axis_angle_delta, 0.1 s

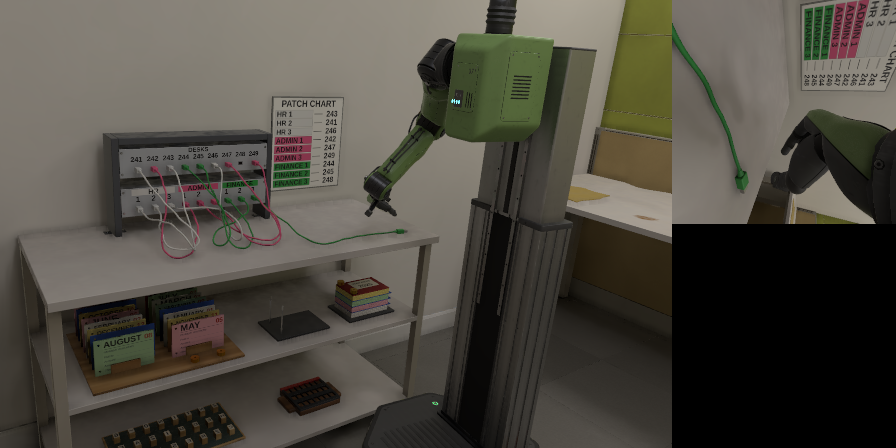R -26 -482 827, -79 -10 -61, 8 -100 5, 17, tips 15 24 124, 15 69 125, 7 43 74, -10 41 66. Base. Camera 1039 1069 1352, -46 -83 -30, -88 47 7

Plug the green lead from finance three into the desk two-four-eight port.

position: -2.1 1.4 -1.3; rotation: -0.21 0.37 -0.91 7.7; thumb: 0.1 0.0 0.0; index: 0.0 0.0 0.0; middle: 0.0 0.0 0.0; ring: 0.0 0.0 -0.1
base: 0.0 0.0 0.0
